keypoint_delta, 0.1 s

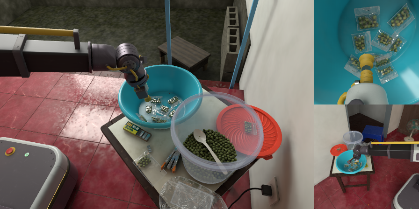R -78 536 481, 19 98 5, 98 -19 9, 40. Camera 615, -6 76 65, 100 8 0

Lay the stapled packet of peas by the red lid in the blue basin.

R500476500
